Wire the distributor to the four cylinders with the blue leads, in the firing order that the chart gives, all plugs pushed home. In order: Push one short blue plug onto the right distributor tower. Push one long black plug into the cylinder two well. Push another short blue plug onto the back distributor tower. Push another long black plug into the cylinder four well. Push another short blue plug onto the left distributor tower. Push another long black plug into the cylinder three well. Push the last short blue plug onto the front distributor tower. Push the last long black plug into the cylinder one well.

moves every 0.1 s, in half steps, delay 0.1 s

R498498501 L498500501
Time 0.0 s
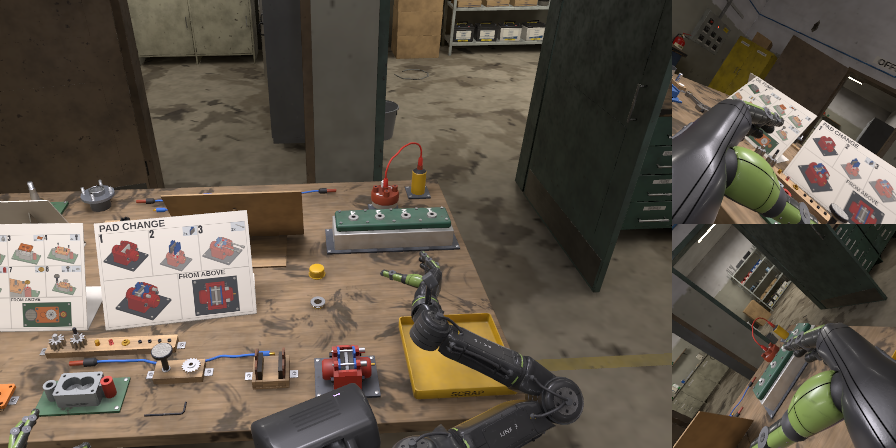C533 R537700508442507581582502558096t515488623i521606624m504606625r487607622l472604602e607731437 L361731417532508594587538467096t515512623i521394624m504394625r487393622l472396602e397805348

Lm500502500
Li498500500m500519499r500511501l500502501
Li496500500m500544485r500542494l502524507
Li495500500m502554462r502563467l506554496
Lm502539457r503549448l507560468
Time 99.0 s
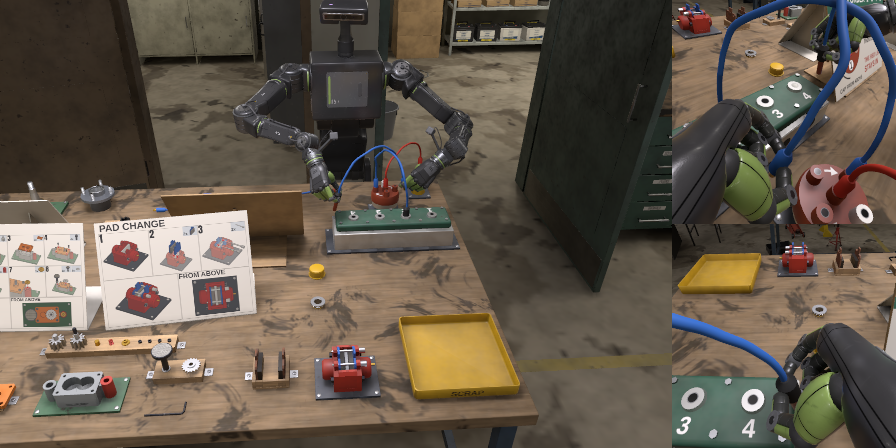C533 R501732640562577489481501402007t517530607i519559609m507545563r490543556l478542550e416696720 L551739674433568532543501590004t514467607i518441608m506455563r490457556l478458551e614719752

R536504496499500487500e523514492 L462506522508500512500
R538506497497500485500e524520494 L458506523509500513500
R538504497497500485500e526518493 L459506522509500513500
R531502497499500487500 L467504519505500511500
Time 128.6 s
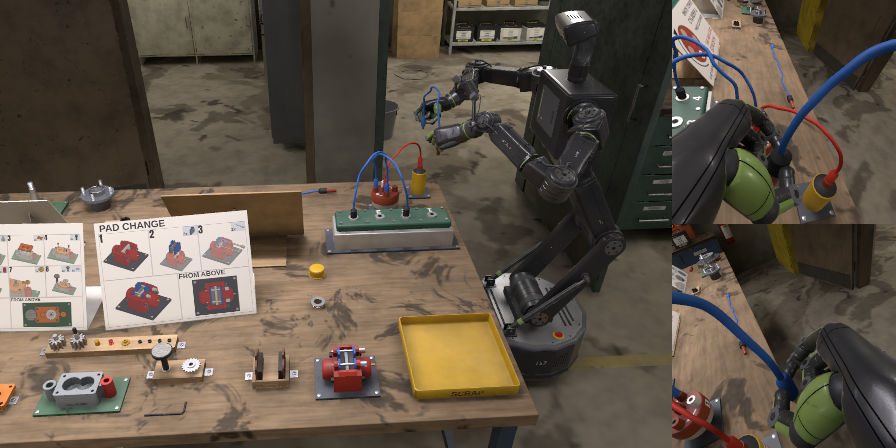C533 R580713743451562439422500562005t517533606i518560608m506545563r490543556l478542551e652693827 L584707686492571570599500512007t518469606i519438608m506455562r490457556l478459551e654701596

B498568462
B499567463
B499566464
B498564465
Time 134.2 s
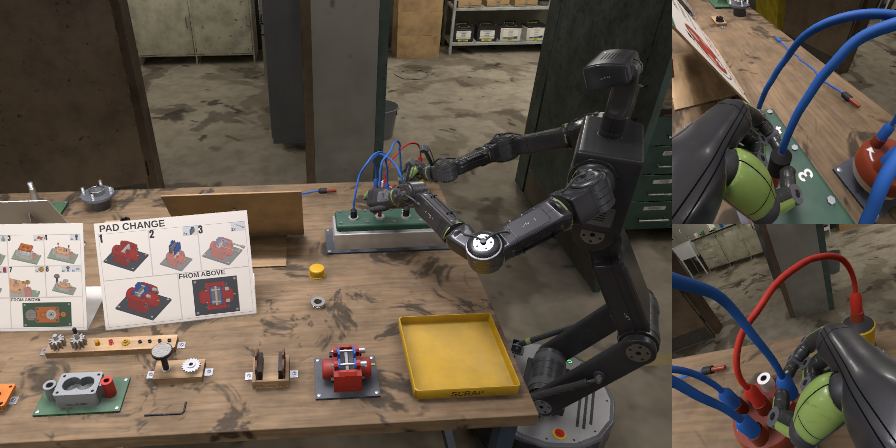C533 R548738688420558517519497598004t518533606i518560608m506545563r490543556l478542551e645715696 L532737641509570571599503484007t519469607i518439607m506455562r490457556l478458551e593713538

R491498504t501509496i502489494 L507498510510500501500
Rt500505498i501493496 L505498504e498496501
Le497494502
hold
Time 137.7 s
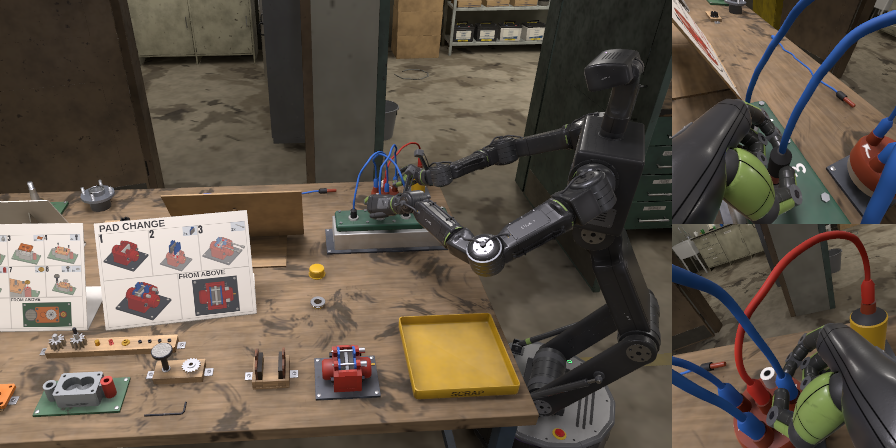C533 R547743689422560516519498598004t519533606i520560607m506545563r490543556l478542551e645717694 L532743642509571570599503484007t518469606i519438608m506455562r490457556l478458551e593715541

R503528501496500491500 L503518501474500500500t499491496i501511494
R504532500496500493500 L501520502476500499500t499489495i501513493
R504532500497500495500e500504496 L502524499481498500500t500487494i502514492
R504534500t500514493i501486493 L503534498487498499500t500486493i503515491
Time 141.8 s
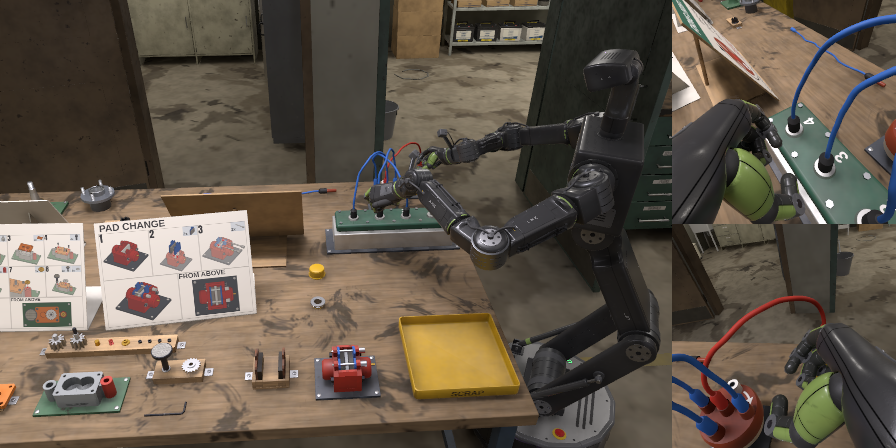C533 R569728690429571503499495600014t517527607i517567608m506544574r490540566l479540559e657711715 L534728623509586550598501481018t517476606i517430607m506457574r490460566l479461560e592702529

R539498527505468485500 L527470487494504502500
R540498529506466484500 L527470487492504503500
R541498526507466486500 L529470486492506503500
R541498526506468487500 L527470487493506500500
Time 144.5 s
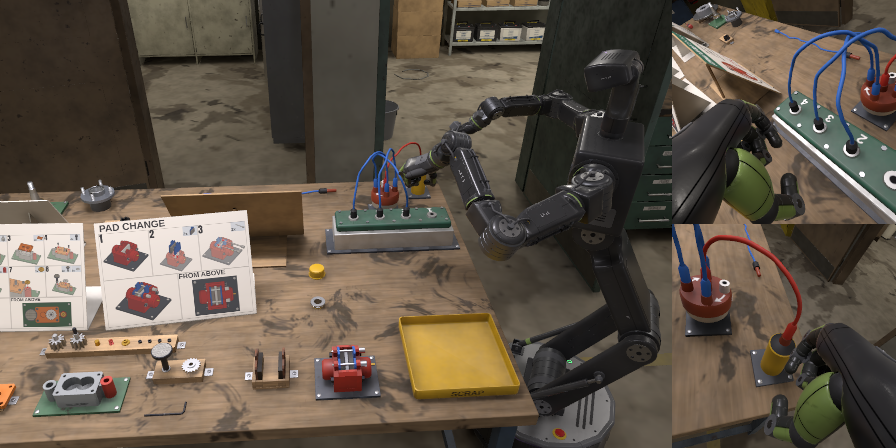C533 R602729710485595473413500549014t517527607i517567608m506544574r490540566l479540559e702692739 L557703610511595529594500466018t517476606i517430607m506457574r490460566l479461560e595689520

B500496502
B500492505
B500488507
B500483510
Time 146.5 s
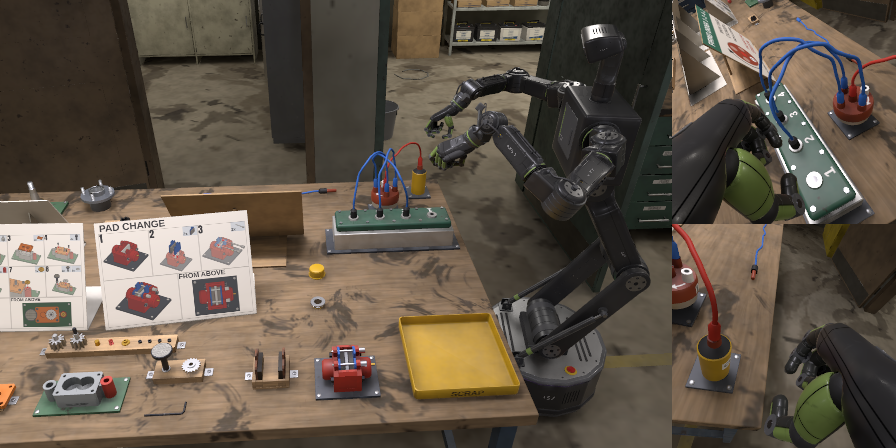C533 R594728750495595470402500518014t517527607i517567608m506544574r490540566l479540559e678692812 L584704642500595531600500499018t517476606i517430607m506457574r490460566l479461560e651689569

B502433540
B502432540
B503432541
B503431542
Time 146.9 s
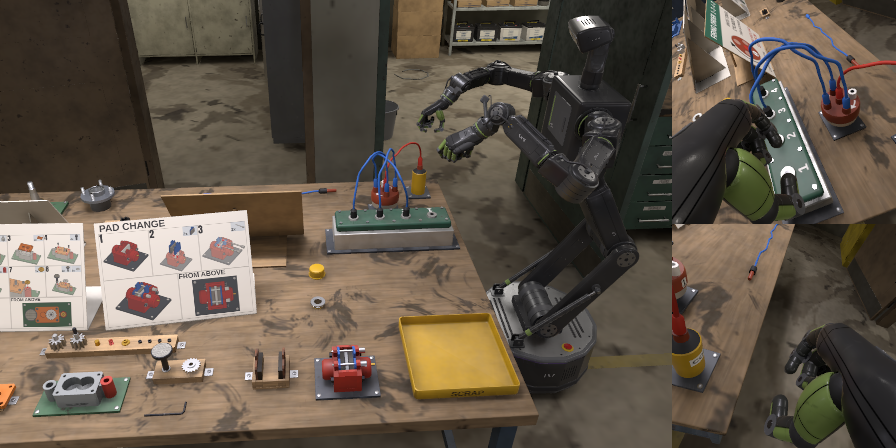C533 R588728765498595469400500505014t517527607i517567608m506544574r490540566l479540559e664692836 L592703655496595531599500512018t517476606i517430607m506457574r490460566l479461560e666689592

B502431542
B502431541
B503431541
B503432541
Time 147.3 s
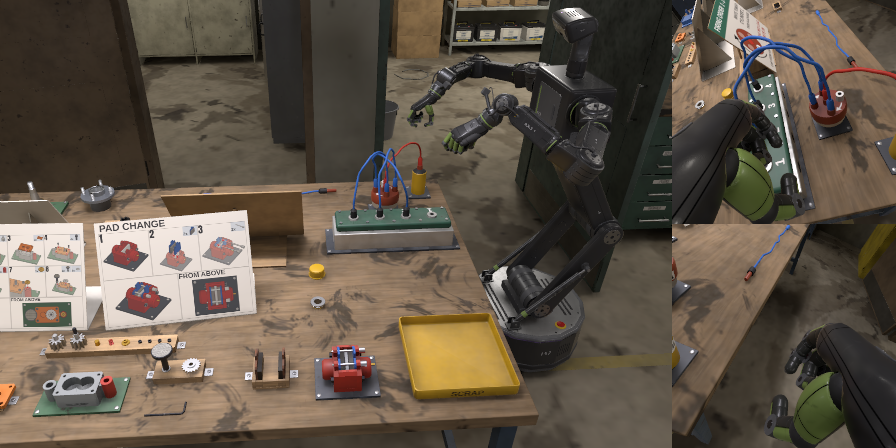C533 R580728778502595469400500493014t517527607i517567608m506544574r490540566l479540559e646692859 L597703670492595530597500524018t517476606i517430607m506457574r490460566l479461560e679689617

B502433540
B502434540
B502435540
B502437538
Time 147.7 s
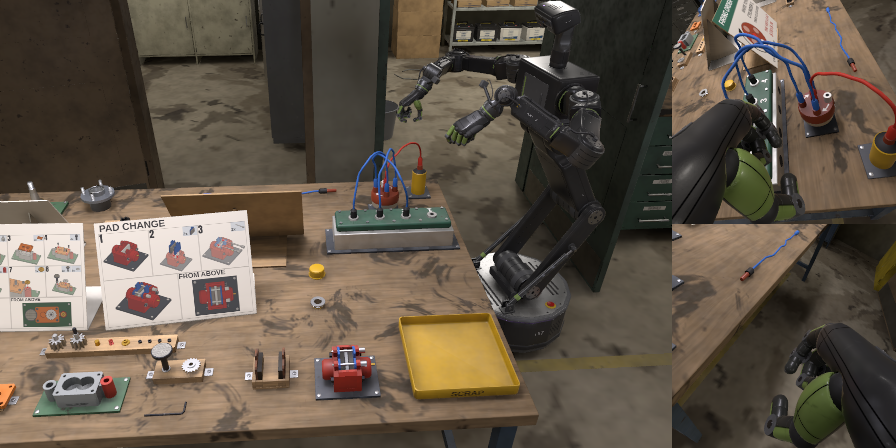C533 R569728791506595470402500479014t517527607i517567608m506544574r490540566l479540559e626692878 L601703687488595529593500537018t517476606i517430607m506457574r490460566l479461560e689689642

B502439537
B502441536
B502443534
B502446532
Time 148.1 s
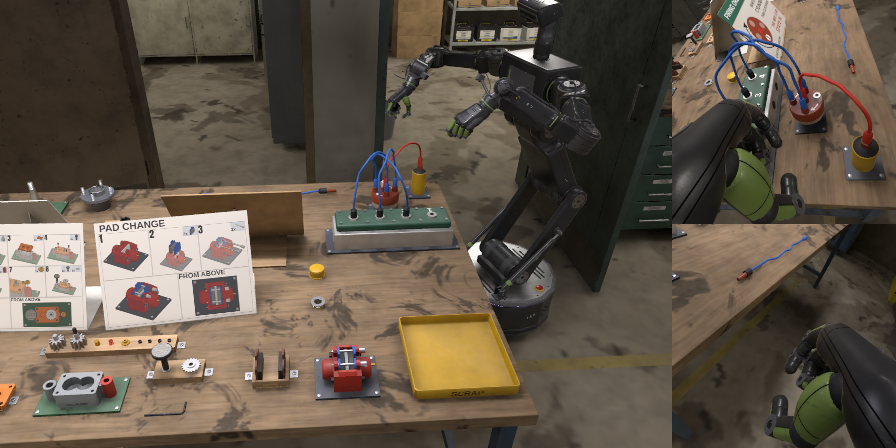C533 R560729800509595471405500470014t517527607i517567608m506544574r490540566l479540559e606692893 L602703699486595528589500546018t517476606i517430607m506457574r490460566l479461560e695689665

B501448531
B501451530
B501455527
B501459525
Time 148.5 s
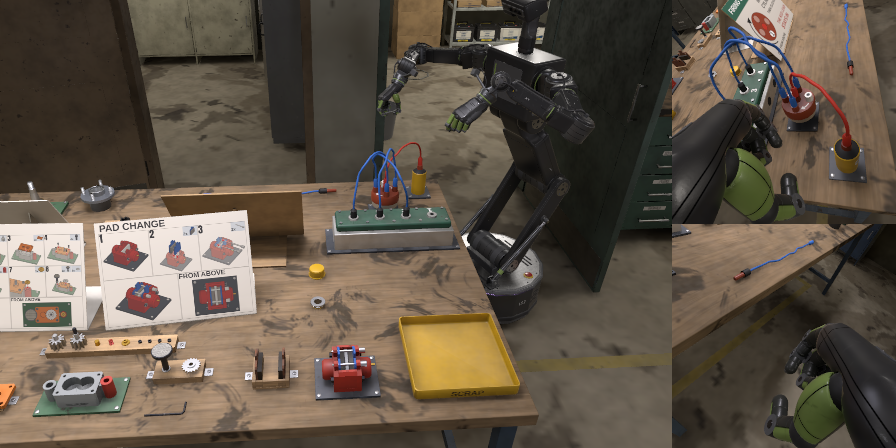C533 R551729807512595471408500461014t517527607i517567608m506544574r490540566l479540559e589692904 L602703710483595526584500554018t517476606i517430607m506457574r490460566l479461560e698689685

B500462523
B500465521
B501469519
B501473516
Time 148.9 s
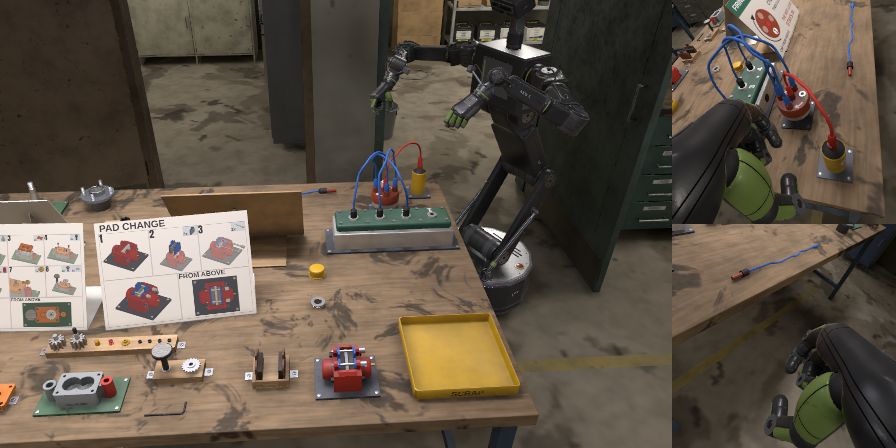C533 R545728811514595472411500455014t517527607i517567608m506544574r490540566l479540559e576692911 L602703718482595525581500559018t517476606i517430607m506457574r490460566l479461560e699689699

B500476514
B500481512
B500485509
B500489506
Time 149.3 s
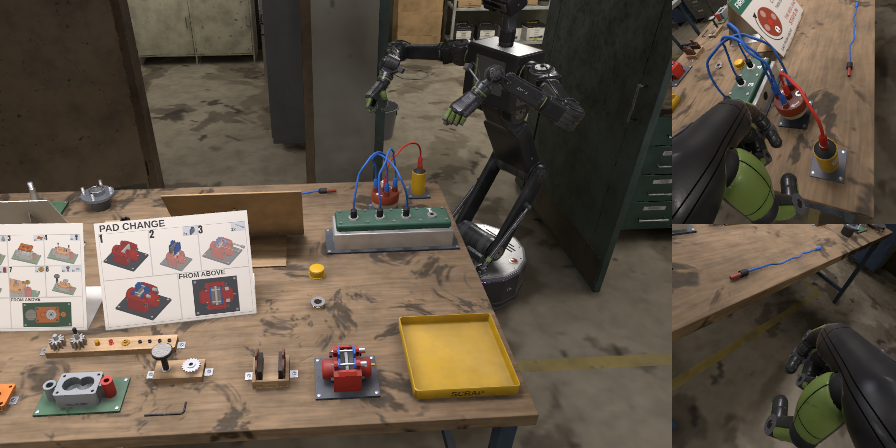C533 R541729814515595473412500452014t517527607i517567608m506544574r490540566l479540559e568692914 L601703723481595524578500562018t517476606i517430607m506457574r490460566l479461560e699689707

B500493504
hold
B501498502
B503494504
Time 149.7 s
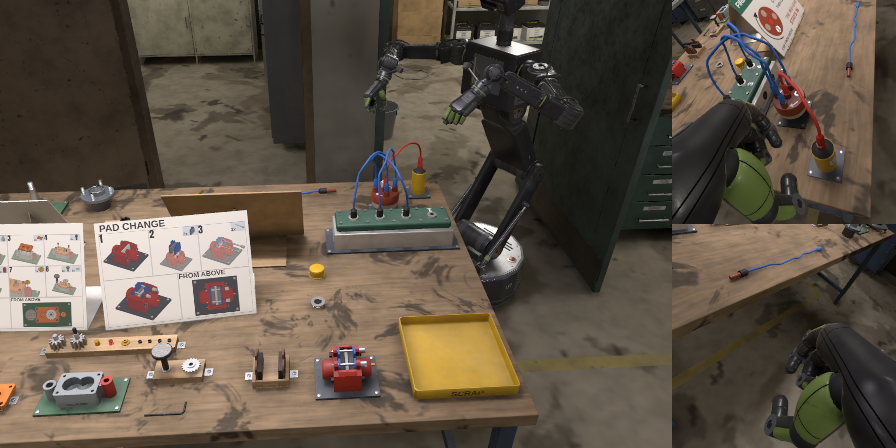C533 R540728814515595473413500451014t517527607i517567608m506544574r490540566l479540559e567692915 L601703723480595524578500563018t517476606i517430607m506457574r490460566l479461560e699689709

B505489508
B506484511
B508479513
B510475516
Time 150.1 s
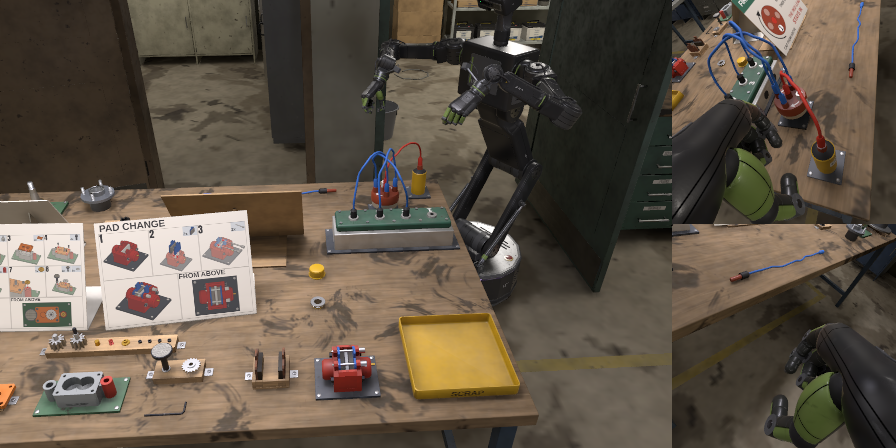C533 R535728813516595474414500449014t517527607i517567608m506544574r490540566l479540559e558692915 L599704725480595524576500565018t517476606i517430607m506457574r490460566l479461560e697689714

B512471519
B514467522
B515463524
B517460527
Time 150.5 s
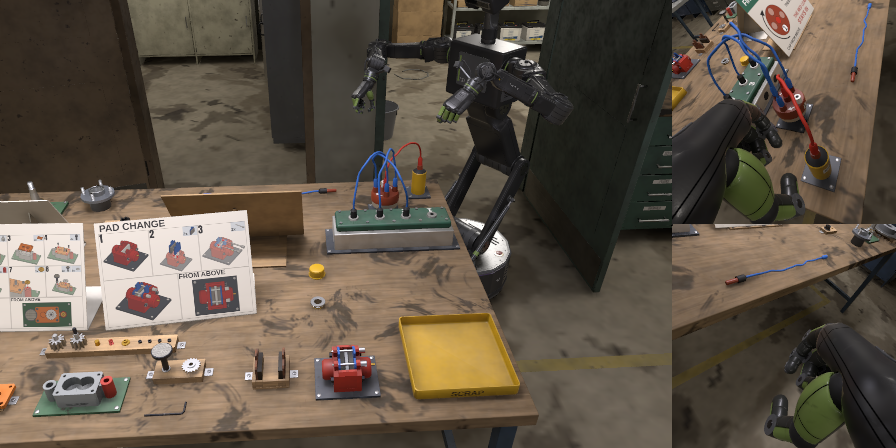C533 R524728812517595475418500443014t517527607i517567608m506544574r490540566l479540559e541692916 L594704728478595522571500570018t517476606i517430607m506457574r490460566l479461560e692689723

B519456529
B520452532
B521449533
B523447535
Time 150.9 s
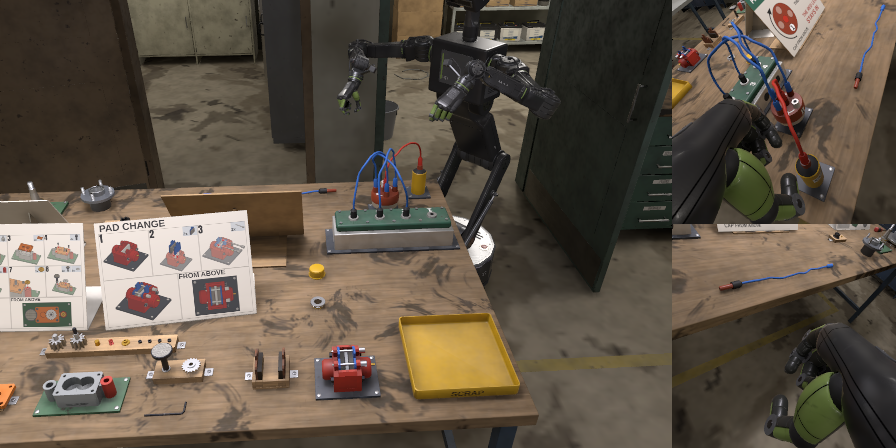C533 R506728810520595477424500435014t517527607i517567608m506544574r490540566l479540559e515692914 L585703733476595520564500577018t517476606i517430607m506457574r490460566l479461560e684689737

B524444537
B525442539
B526439541
B527438542
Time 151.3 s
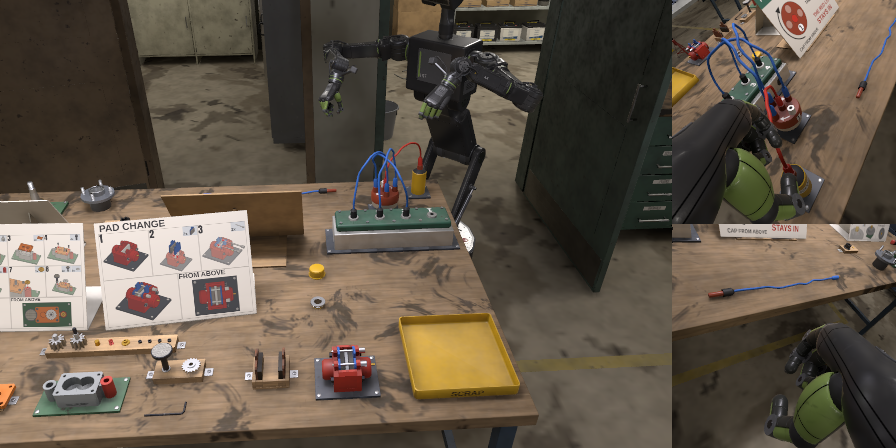C533 R490728805522595479431500427014t517527607i517567608m506544574r490540566l479540559e484692909 L576703737474595517555500583018t517476606i517430607m506457574r490460566l479461560e672689753

B528436543
B528435543
B529433544
B530433545
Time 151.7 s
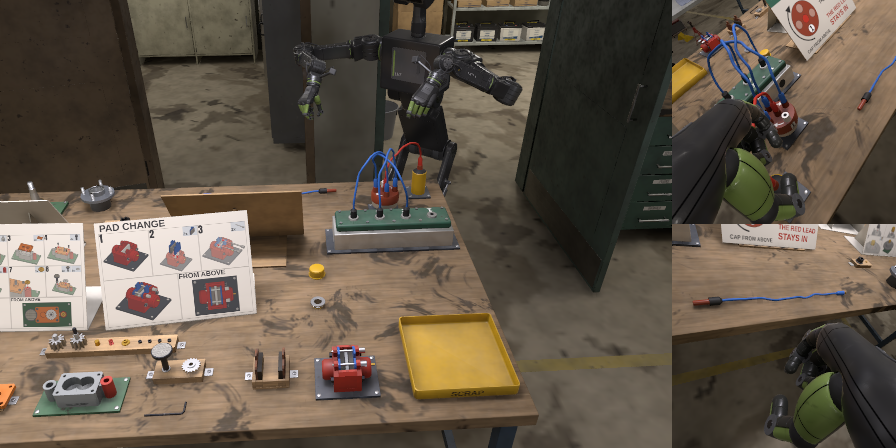C533 R469728797525595482442500419014t517527607i517567608m506544574r490540566l479540559e450692899 L563703741472595514544500590018t517476606i517430607m506457574r490460566l479461560e657689770

B530433545
B529433545
B529433545
B529433544
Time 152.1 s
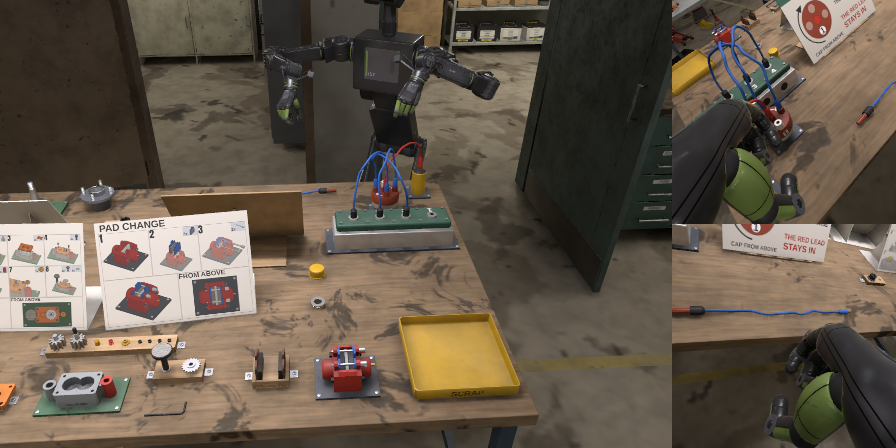C533 R449729785527595486454500411014t517527607i517567608m506544574r490540566l479540559e416692884 L550703743470595510531500595018t517476606i517430607m506457574r490460566l479461560e639689784

B529433544
B529435544
B528436543
B527438541
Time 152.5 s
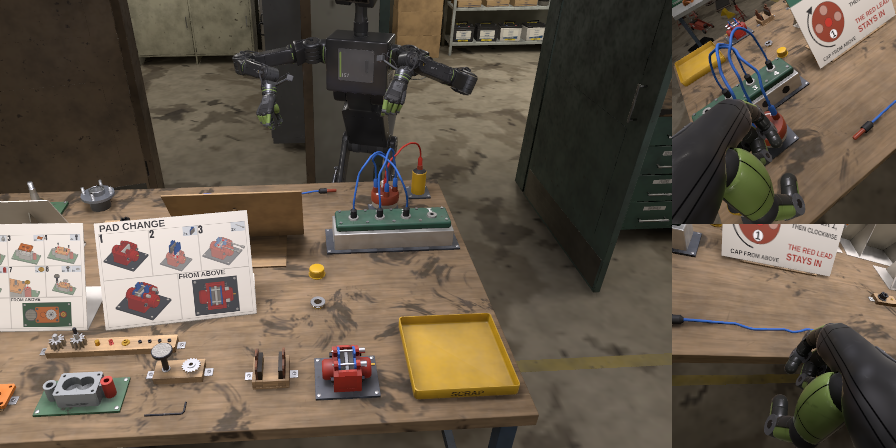C533 R431729771529595489466500406014t517527607i517567608m506544574r490540566l479540559e385692865 L537703743469595505518500598018t517476606i517430607m506457574r490460566l479461560e620689796

B526440540
B525442539
B524444537
B523447535
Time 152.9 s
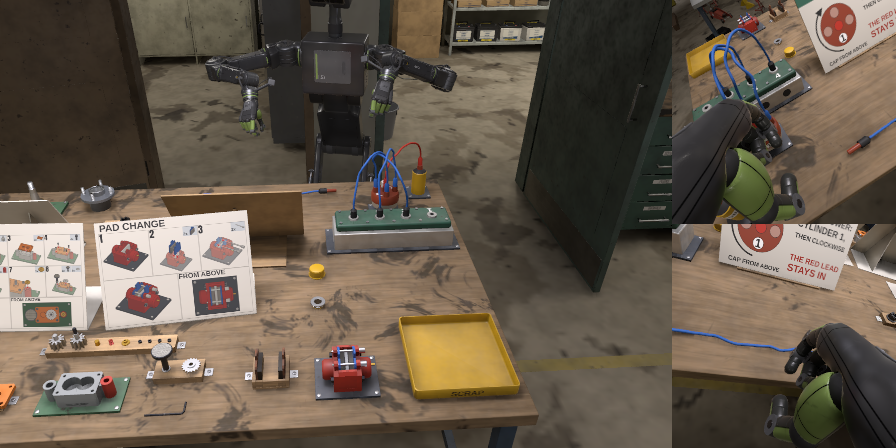C533 R415728755530595493478500402014t517527607i517567608m506544574r490540566l479540559e361692845 L524703741469595501505500600018t517476606i517430607m506457574r490460566l479461560e602689804

B521450533
B519453531
B518456529
B517460527
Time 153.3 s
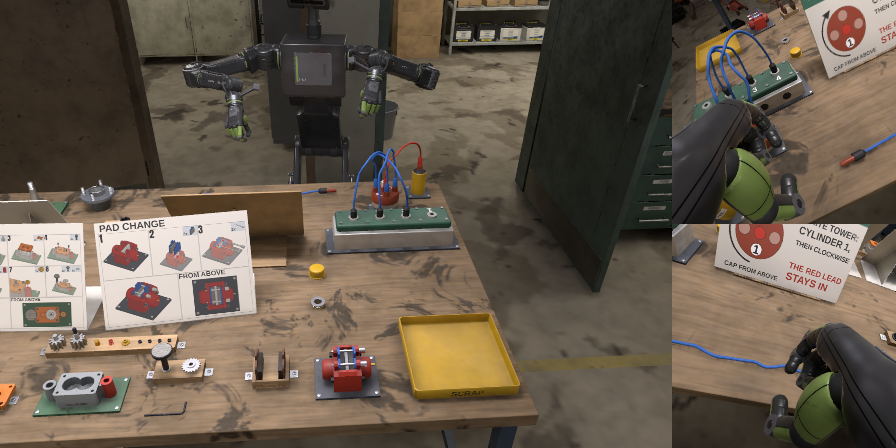C533 R406729743531595496488500401014t517527607i517567608m506544574r490540566l479540559e342692826 L515703739469595499495500600018t517476606i517430607m506457574r490460566l479461560e586689809

B515464524
B514468522
B512472519
B510476516
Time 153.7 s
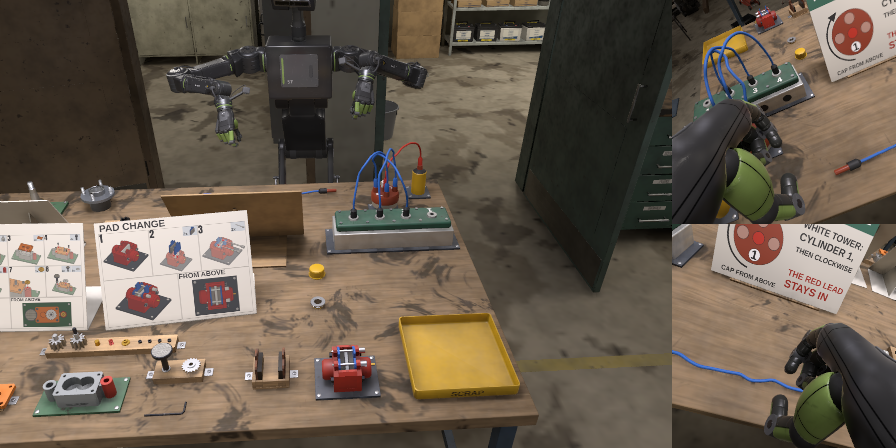C533 R400729734531595498494500400014t517527607i517567608m506544574r490540566l479540559e331692812 L510703737469595497489500599018t517476606i517430607m506457574r490460566l479461560e575689811

B508480513
B506485510
B504489507
B502494504
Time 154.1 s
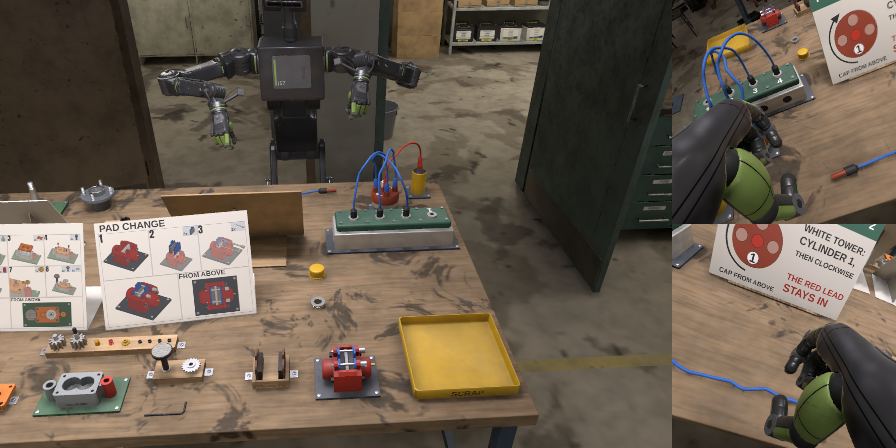C533 R398729730531595499497500400014t517527607i517567608m506544574r490540566l479540559e325692805 L507703736469595496486500599018t517476606i517430607m506457574r490460566l479461560e570689812

hold
hold
hold
hold
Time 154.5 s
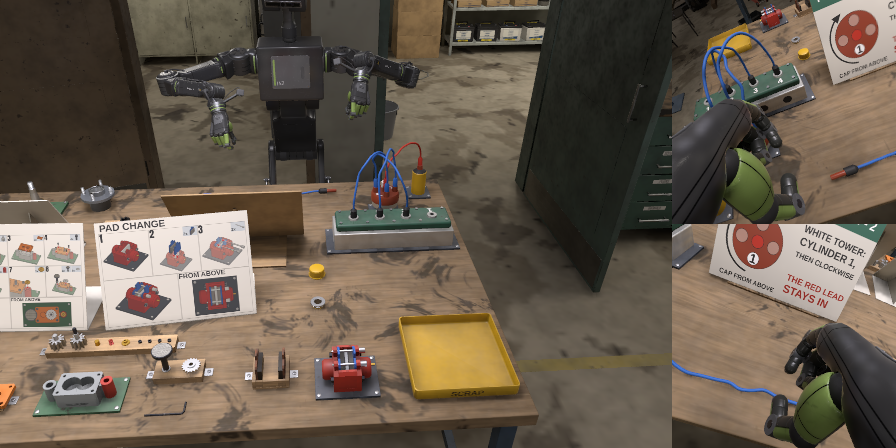C533 R398728730531595499497500400014t517527607i517567608m506544574r490540566l479540559e325692805 L508703736469595496486500599018t517476606i517430607m506457574r490460566l479461560e570689813

hold
R492506498500500507500t500499500i500501500 L491512497500500493500
R488512496500498514500 L484530494502500484500
R480520491500498522500 L474550489503502475500
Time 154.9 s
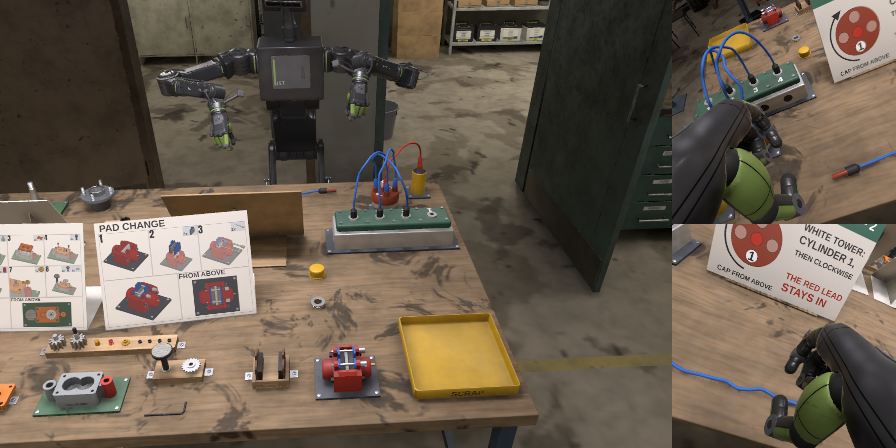C533 R397730729526597499497500400015t517526607i517568608m506544574r490540566l479540559e326693804 L506707735474597496486500599018t517476606i517430607m506457574r490460566l479461560e568689810

R476528489499498527500 L468566483503502467500
R472530487499496532500 L463574479503502465500
R472532487499496532500 L463574479502502466500
R474530489499498532500 L464572481502502466500
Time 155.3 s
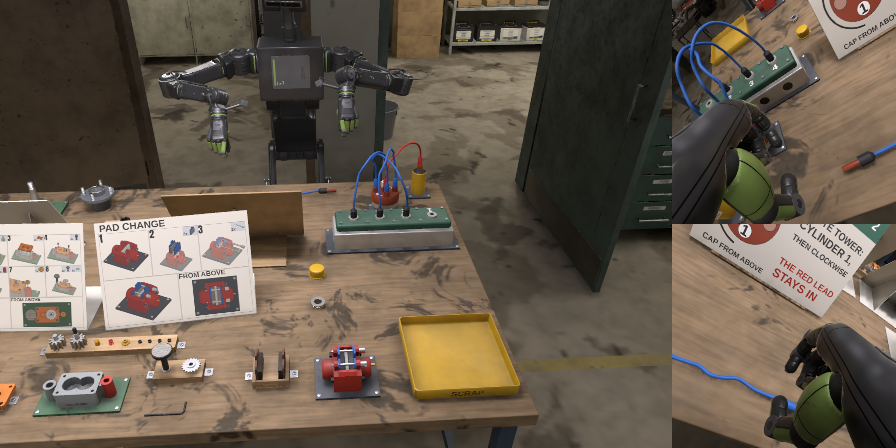C533 R390737726504600499500499400015t517526607i517568608m506544574r490540566l479540559e328694801 L499723731499600499488501599018t517476606i517430607m506457574r490460566l479461560e559693799

R475532490501498531500 L466572481503502465500
R475530487499496532500 L468574483503502465500e437512450
R474532489499496532500 L468572483503502465500
R474532489499496532500 L469566482502504466500
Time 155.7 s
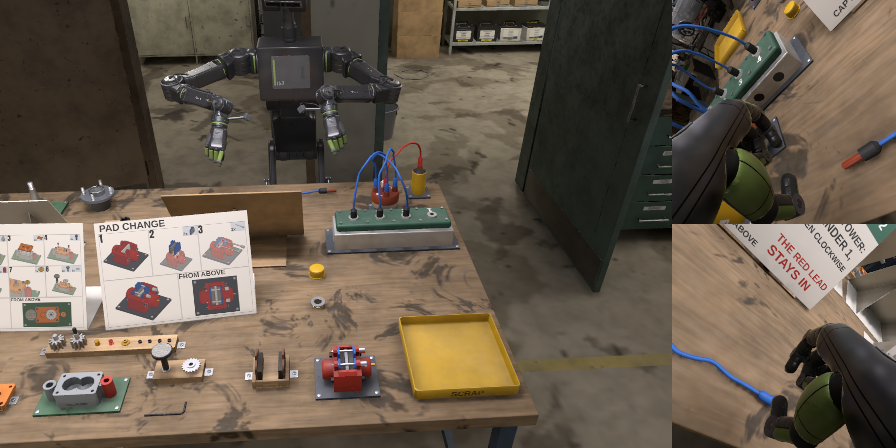C533 R382745722478598499502499400015t517526607i517568608m506544574r490540566l479540559e332695797 L492741726529596502490501600018t517476606i517430607m506457574r490460566l479461560e545697788

R474534489499498532500 L470564486502504466500
R476534489499498532500 L472558490503502465500
R476532489499496532500 L473552491503502465500
R474532489499496532500e520504480 L476544496502502466500
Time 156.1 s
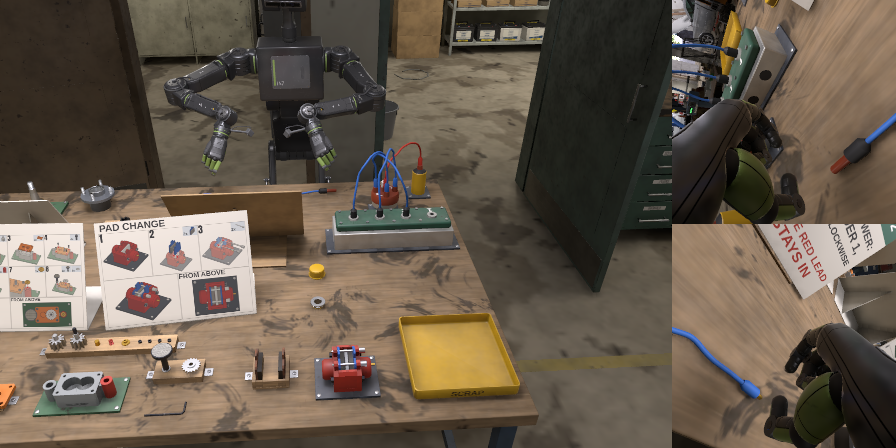C533 R375753719456590498505500400015t517526607i517568608m506544574r490540566l479540559e335698793 L487753723553585504492500600018t517476606i517430607m506457574r490460566l479461560e530701781

R475534487499496532500e520510483 L478540500503502467500
R479536490499498527500e521516484 L482538502502502470500
R485542495500498522500 L488536503501502476500
R491534497499498513500 L493530504500502486500
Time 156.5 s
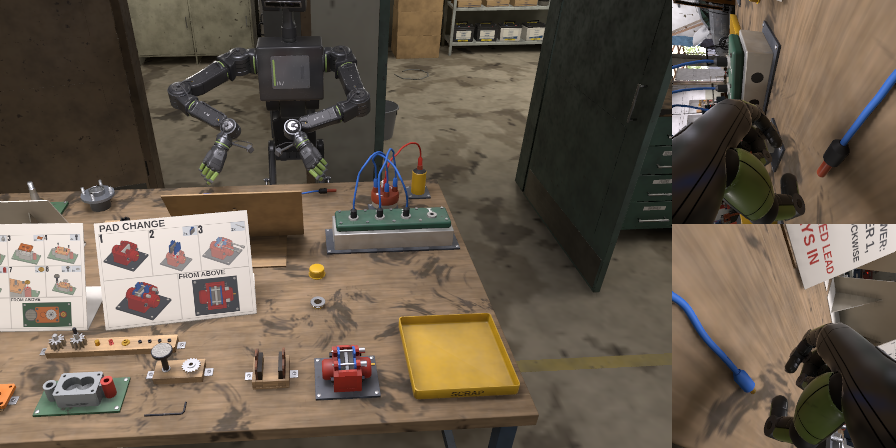C533 R370760717441581497506500400015t517526607i517568608m506544574r490540566l479540559e340701790 L484760723569573505493500600018t517476606i517430607m506457574r490460566l479461560e516705778

R496526500499500506500 L498524504
R499512503499500503500 L500512504499500498500
L502502503
hold
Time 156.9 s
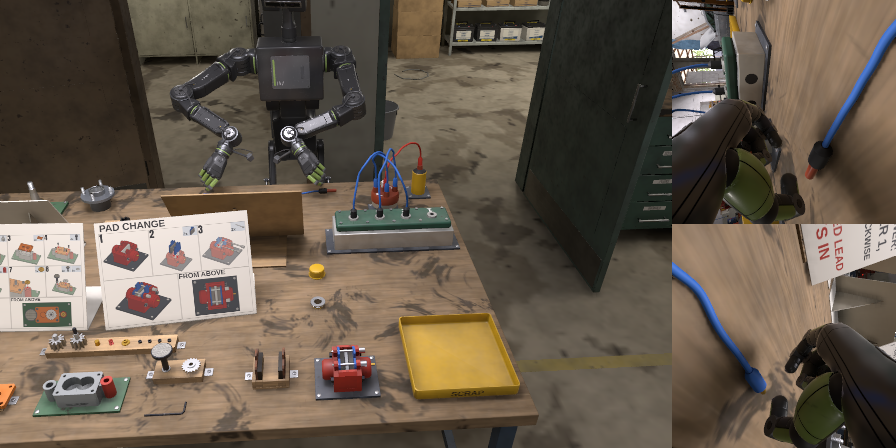C533 R370764717439579496506500400015t517526607i517568608m506544574r490540566l479540559e341703789 L483764723571571504494500600018t517476606i517430607m506457574r490460566l479461560e514707778

hold
R501498502
hold
L504498502
R504496502
L504498502
hold
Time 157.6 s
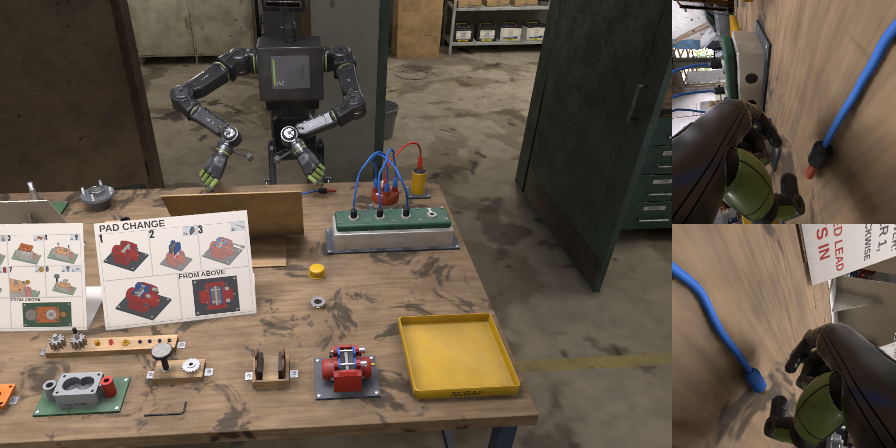C533 R370764717439579496506500400015t517526607i517568608m506544574r490540566l479540559e341703789 L483764723571571504494500600018t517476606i517430607m506457574r490460566l479461560e515707778

hold
hold
R500506500500502500500 L501510502
R496516498 L502522503500498500500
